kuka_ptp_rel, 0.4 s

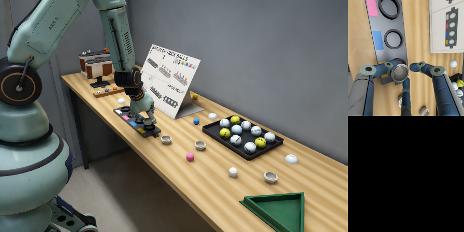R joints -11 28 137 141 22 -111, 399 152 66, 37 34 -86, 90 -34 25, 36, tips 0 -30 146, 15 9 143, -26 16 146. Torso joints 286. Base. Camera 147 -823 585, 31 83 -46, 94 -35 0

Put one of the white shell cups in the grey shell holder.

PTP_REL {A1 -0.57, A2 3.36, A3 -1.52, A4 3.41, A5 1.36, A6 -3.11}
GRIP(20.7)
SET_middle({middle_x -1.1, middle_y 1.2, middle_z 1.1})
